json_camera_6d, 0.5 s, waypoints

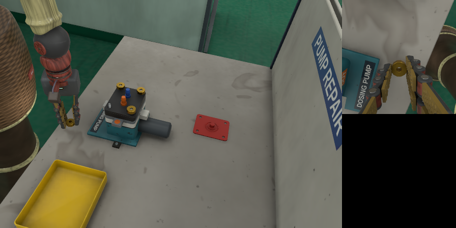R -317 16 876, -10 70 71, -99 1 -15, 25. Camera 737, 10 -70 -71
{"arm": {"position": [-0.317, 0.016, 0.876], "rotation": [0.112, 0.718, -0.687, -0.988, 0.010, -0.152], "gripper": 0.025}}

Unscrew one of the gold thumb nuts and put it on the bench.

{"arm": {"position": [-0.322, 0.050, 0.910], "rotation": [-0.220, 0.678, -0.701, -0.971, -0.223, 0.089], "gripper": 0.014}}
